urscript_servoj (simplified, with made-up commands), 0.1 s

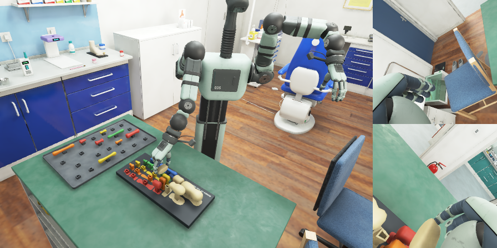R joints 129 -4 -7 98 19 -4 42, 573 -317 140, 1 -1 -100, 68 -73 1, 30, tips 12 11 104, 13 68 105, 6 38 53, -8 36 47. L joints 158 -16 -69 106 -70 -25 1, 436 354 428, 0 0 -100, -100 0 0, 81, tips 13 10 103, 18 -89 104, 3 -89 105, -11 -90 102. Torso joints 829. Base. Camera 1260 -281 796, -84 7 -54, 5 100 5
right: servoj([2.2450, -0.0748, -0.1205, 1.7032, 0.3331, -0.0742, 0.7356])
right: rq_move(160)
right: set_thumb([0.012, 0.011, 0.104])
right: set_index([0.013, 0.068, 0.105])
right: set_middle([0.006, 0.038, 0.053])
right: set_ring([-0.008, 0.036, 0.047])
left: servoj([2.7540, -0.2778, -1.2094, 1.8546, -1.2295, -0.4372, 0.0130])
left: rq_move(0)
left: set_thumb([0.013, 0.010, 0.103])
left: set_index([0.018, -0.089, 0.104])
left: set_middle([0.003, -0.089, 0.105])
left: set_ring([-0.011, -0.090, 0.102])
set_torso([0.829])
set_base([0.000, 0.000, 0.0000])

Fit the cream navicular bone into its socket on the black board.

right: servoj([2.1684, -0.0881, -0.1067, 1.6322, 0.2974, -0.0280, 0.6857])
right: rq_move(208)
right: set_thumb([0.013, 0.025, 0.102])
right: set_index([0.014, 0.052, 0.104])
left: servoj([2.7547, -0.2786, -1.2094, 1.8553, -1.2299, -0.4376, 0.0132])
